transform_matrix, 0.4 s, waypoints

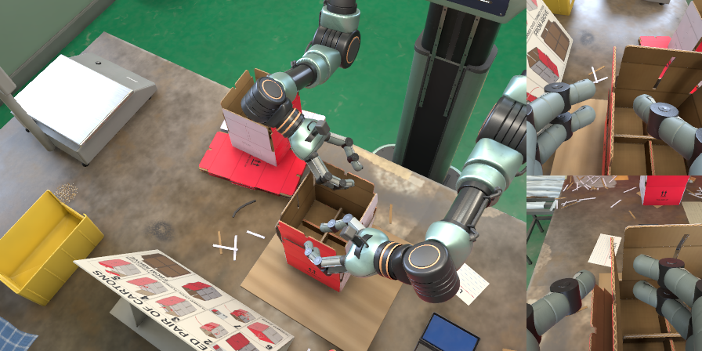R 487 -17 282, 1 86 -52, 100 1 3, 29, tips 0 -24 145, 12 23 147, -12 23 147. L 650 7 300, -3 -84 -53, -100 -1 8, 29, tips 0 24 145, 12 -23 146, -12 -23 146. Base. Camera 959 199 1151, -37 -36 -85, -55 83 -12
right matrix: -0.028 1.000 0.005 0.487 0.516 0.010 0.856 -0.017 0.856 0.027 -0.516 0.282; gripper: 0.029; thumb: 0.000 -0.024 0.145; index: 0.012 0.023 0.147; middle: -0.012 0.023 0.147
left matrix: 0.071 -0.997 -0.032 0.650 -0.535 -0.010 -0.845 0.007 0.842 0.077 -0.534 0.300; gripper: 0.029; thumb: 0.000 0.024 0.145; index: 0.012 -0.023 0.146; middle: -0.012 -0.023 0.146
base: 0.000 0.000 0.000

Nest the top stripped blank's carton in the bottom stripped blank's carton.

right matrix: -0.028 1.000 0.006 0.486 0.517 0.009 0.856 -0.018 0.856 0.027 -0.517 0.277; gripper: 0.030; index: 0.012 0.024 0.147; middle: -0.012 0.022 0.147
left matrix: 0.067 -0.997 -0.029 0.630 -0.525 -0.011 -0.851 0.061 0.849 0.072 -0.524 0.311; gripper: 0.030; middle: -0.012 -0.022 0.146
